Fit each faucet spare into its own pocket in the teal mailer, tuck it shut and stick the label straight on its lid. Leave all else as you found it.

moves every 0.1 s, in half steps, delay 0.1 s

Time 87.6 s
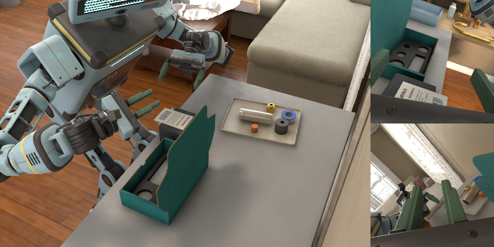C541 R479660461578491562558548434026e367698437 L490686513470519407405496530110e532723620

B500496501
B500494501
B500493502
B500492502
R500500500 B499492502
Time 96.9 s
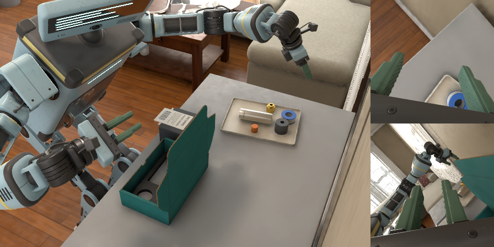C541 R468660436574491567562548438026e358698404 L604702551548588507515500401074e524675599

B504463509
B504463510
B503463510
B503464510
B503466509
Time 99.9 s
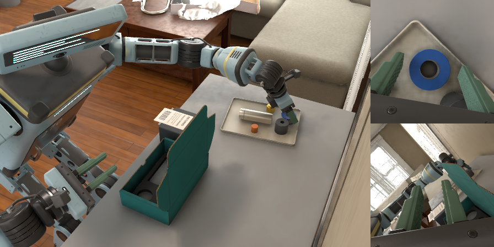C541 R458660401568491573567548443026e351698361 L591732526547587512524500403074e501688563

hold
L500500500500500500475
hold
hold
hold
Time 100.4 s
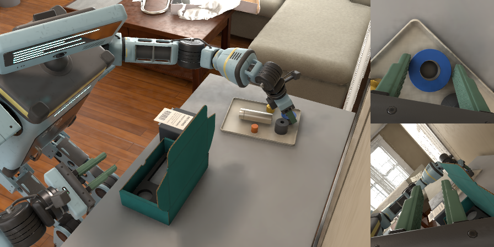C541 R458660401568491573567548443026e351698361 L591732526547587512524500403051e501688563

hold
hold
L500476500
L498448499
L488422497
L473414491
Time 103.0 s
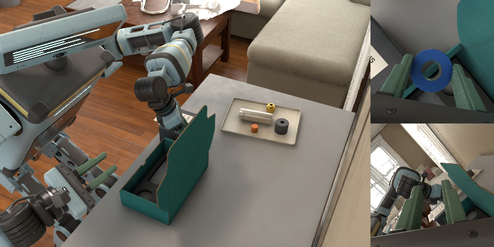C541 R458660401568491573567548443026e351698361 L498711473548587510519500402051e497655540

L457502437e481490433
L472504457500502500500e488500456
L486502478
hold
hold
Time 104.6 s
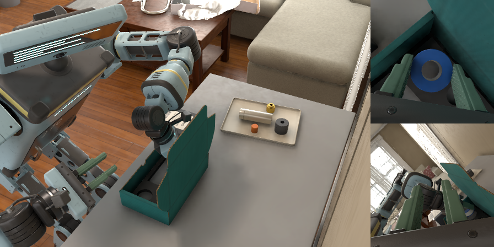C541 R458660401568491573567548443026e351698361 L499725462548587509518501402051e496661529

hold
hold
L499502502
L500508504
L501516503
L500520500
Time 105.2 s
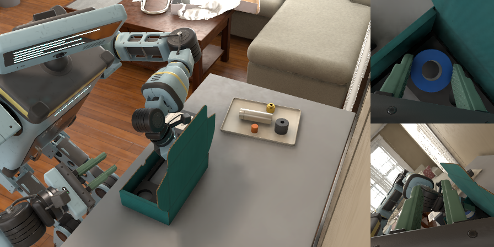C541 R458660401568491573567548443026e351698361 L499727462548587509518500402051e497663529

L498522499
L500520500
hold
L500502500
hold
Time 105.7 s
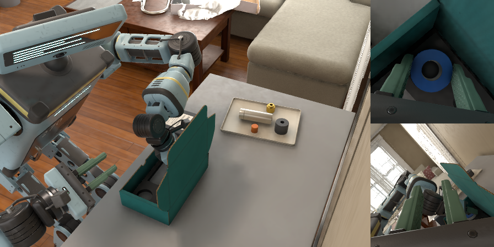C541 R458660401568491573567548443026e351698361 L499731462548587509518500402051e497665528

hold
L500500500500500500510
hold
hold
hold
L500488500
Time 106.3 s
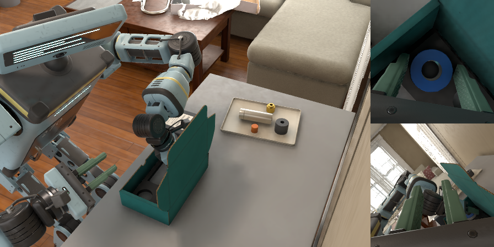C541 R458660401568491573567548443026e351698361 L499731462548587509518500402061e497665528

L500466500e499474506
L501438503
L503416508500502500500
L512420526500506500500
L528444558500510500500
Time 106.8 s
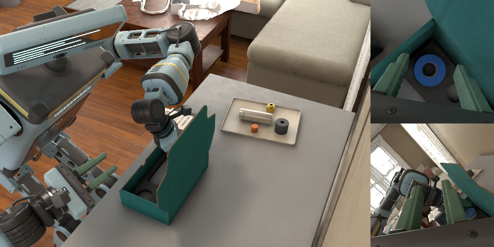C541 R458660401568491573567548443026e351698361 L500717463548587508517500401061e496658531

L539468581500514500497
L542486592500518500500e511492619
L544496592500518500500e504500620
L549498591500516500500e496506618
L556498587500516500500
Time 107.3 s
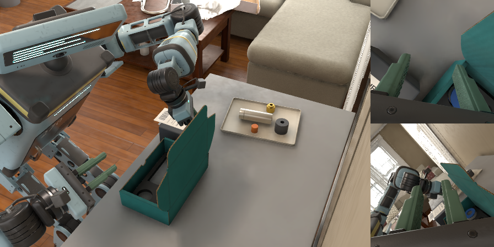C541 R458660401568491573567548443026e351698361 L512711488549587500501500400058e498655564

L563496581501518498500
L570496576501518498500
L575496570500516500500
L580494563500514500500e476516568
L586494557500514500500e479514552
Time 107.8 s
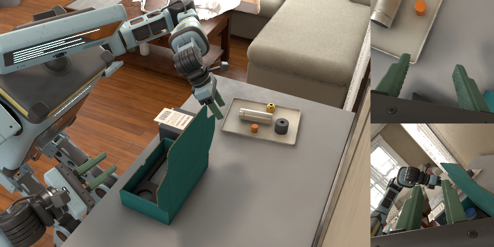C541 R458660401568491573567548443026e351698361 L531709508549587492485499401058e493661589

L590494552501516498500e484514539
L590494552501516498500e486510529
L587494551500514500500
L584494547500514500500
L569494540501512498500
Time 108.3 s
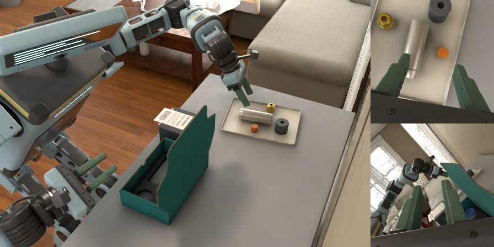C541 R458660401568491573567548443026e351698361 L555708522547587485471500404058e490664596

L551498532501508498500
L532498517500506500500
L513498506
hold
hold
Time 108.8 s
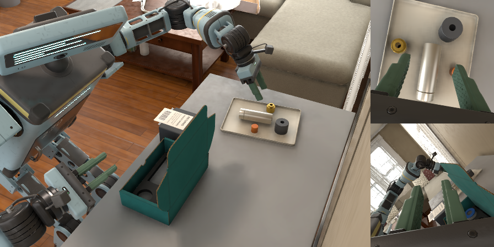C541 R458660401568491573567548443026e351698361 L563707526547587483467500406058e490665596

L500500500
L500504500
L501520498
L501540498500498500500
L504564497500496500500
L504578497501496498500e508518497
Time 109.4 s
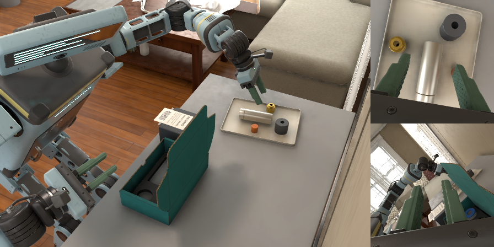C541 R458660401568491573567548443026e351698361 L563715526547587484468500405058e490668596

L502578496
L501566498500498500500
L500552500
L501536498
L500518500
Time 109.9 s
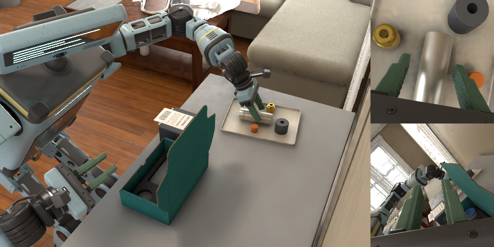C541 R458660401568491573567548443026e351698361 L564731525547587485470500405058e492672595

L500506500
hold
L500500500500500500474
hold
hold
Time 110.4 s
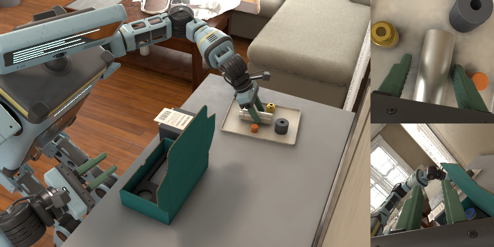C541 R458660401568491573567548443026e351698361 L564732525547587485470500405047e492673594

hold
hold
hold
L500476500500500500493
L498452499
L492426494498504499500
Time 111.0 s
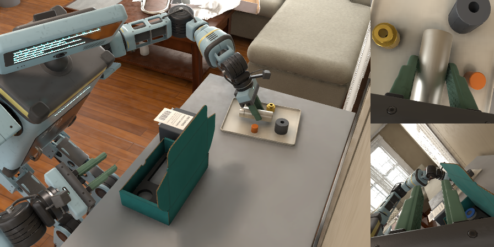C541 R458660401568491573567548443026e351698361 L564727525548587485470500405038e491671595

L481416489500510500500e490470506
L457426475500522500500e491472509
L432448456500532500500e489482513
L416472448500540500500e488490516
L411486446499544502500
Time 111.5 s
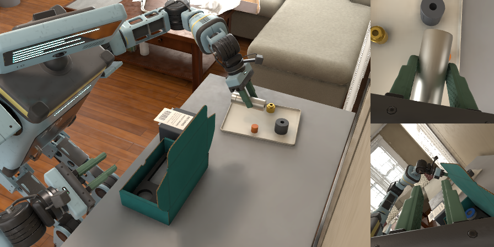C541 R458660401568491573567548443026e351698361 L550711517544586475449501414038e489666598

L409492445499546502500
L409492445500546500500
L412494444500544500500
L412496442499544502500
L416498439499546502500e510488480
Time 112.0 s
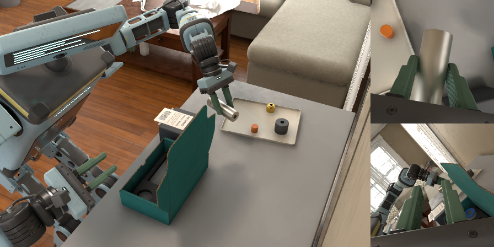C541 R458660401568491573567548443026e351698361 L526709502529587459418500442038e488666599

L420498439500546500500
L425498439500544500500
L428502438499544502500
L430502437499544502500
L434504435500544500500
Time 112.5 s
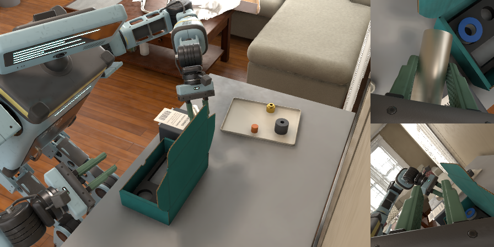C541 R458660401568491573567548443026e351698361 L505709486510587451402500481038e493664590

L437504434500544500500e523494442
L437504434500546500500e522492437
L438506435500546500500e521500433
L438506435499544502500e520506427
L441504438499542502500e516504430
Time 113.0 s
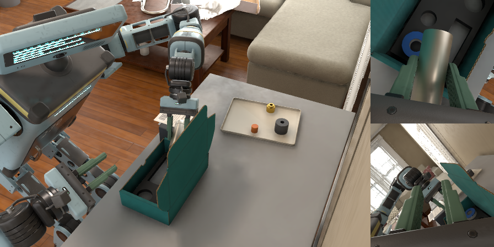C541 R458660401568491573567548443026e351698361 L488711468489587451403500523038e499664572

L447504445500538500500
L458502458500530500500
L472502471500520500500
L486502487500510500500
L497500496
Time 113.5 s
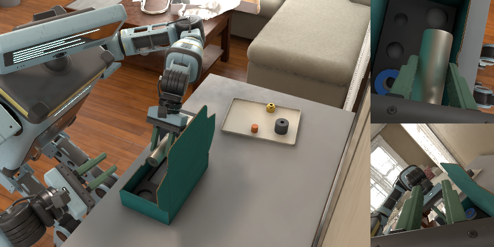C541 R458660401568491573567548443026e351698361 L478712458477587456411500545038e501665559

hold
hold
L499516497
L497534496
L496548498
L498552499
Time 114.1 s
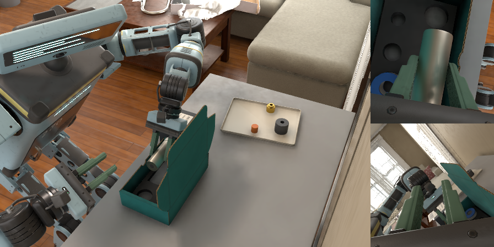C541 R458660401568491573567548443026e351698361 L478717457477587456411500546038e501667558

L500546500
L500534500e501508498
L499518502e500502500
L500504500
hold
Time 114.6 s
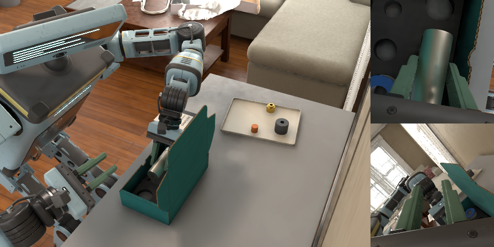C541 R458660401568491573567548443026e351698361 L477726457477587456411500545038e502671558

L500500500
hold
L500502500
L502508501500498500500
L502516501
L499520502
L499522502
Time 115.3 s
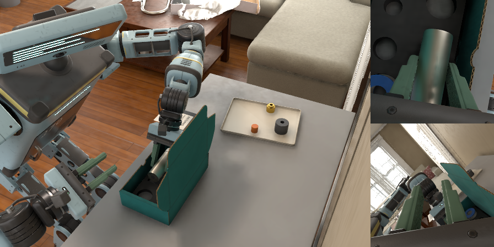C541 R458660401568491573567548443026e351698361 L478728457478587456411500545038e502673558

L500520500
hold
L500502500
L500502500
hold
L500502500500500500510
L500502500500500500507
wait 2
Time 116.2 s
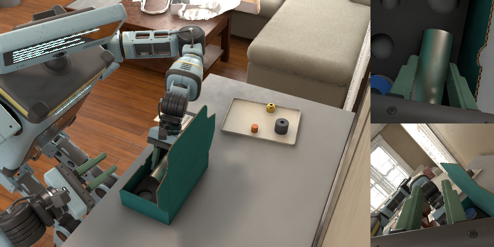C541 R458660401568491573567548443026e351698361 L478731457478587455411500545038e502674558

hold
hold
L500498500
L500478500
L500450500
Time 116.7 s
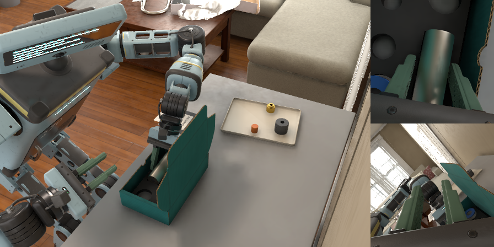C541 R458660401568491573567548443026e351698361 L478731457478587455411500545045e502674558

L503422504500498500500e497460507
L512412512500492500500e494450522
L535428537500478500500
L559456562500464500506
L572480577500454500500
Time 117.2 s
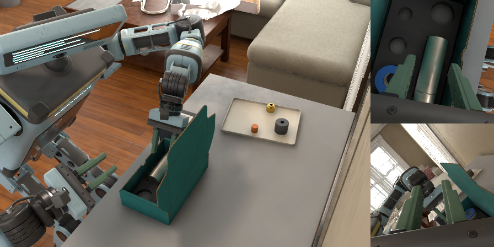C541 R458660401568491573567548443026e351698361 L483712463483587453406500534046e500664568

L575494579498452499500
L577498579498452499500e473502587
L576500581500452500500e470500581
L579500580500452500500e470504572
L580502579500452500500e470506561
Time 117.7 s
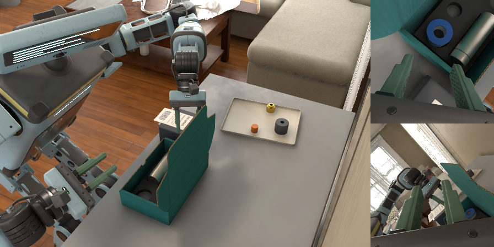C541 R458660401568491573567548443026e351698361 L504711484505586449401500489051e493665591

L585500577500452500500
L586502575500454500500
L587504573501454498500
L589506570501454498500
L589506568500456500500e489500514
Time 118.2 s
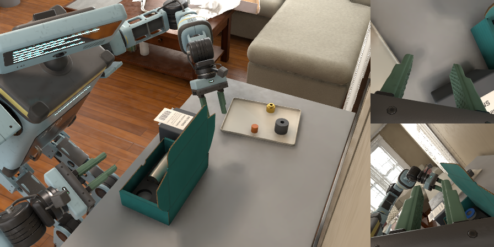C541 R458660401568491573567548443026e351698361 L527711505527586456415500448051e487668602

L591506569500456500500
L591504569501456498500
L589506568501456498500
L590506566500456500500
L589508565500456500500
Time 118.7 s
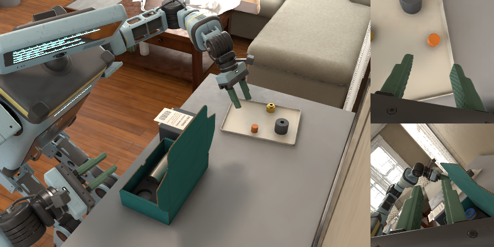C541 R458660401568491573567548443026e351698361 L552713523542586471443500418051e486669603

L585506563501458498500e511494483
L580506561501460498500
L563504548501468498500
L542504533500478500500
L521500517
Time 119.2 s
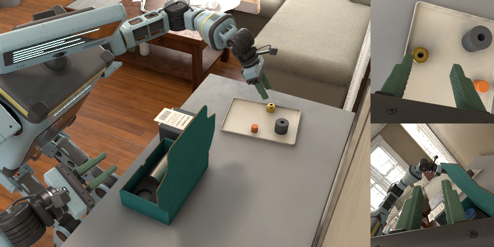C541 R458660401568491573567548443026e351698361 L572715538549586487475500403051e489668598

L507498503501498498500
hold
hold
L505522498
L510546498
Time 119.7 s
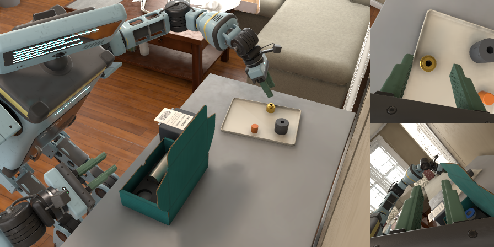C541 R458660401568491573567548443026e351698361 L574714540550586488477500403051e489668598

L512564497
L512566497
L507558499
L503542499
L500522500
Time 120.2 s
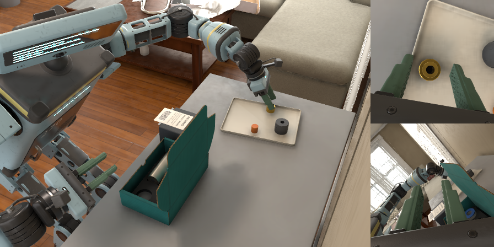C541 R458660401568491573567548443026e351698361 L577730539550586488477500403051e491674596

Le501492498
hold
L501498498500500500475
L498500499
hold
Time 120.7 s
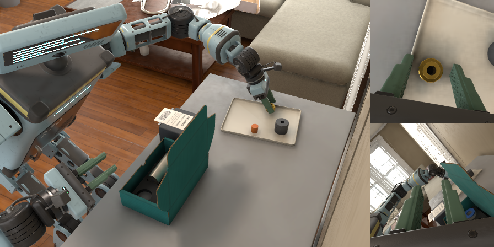C541 R458660401568491573567548443026e351698361 L577732539550586488477500403046e491673595

hold
hold
L502500501500500500495
hold
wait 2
L498474499
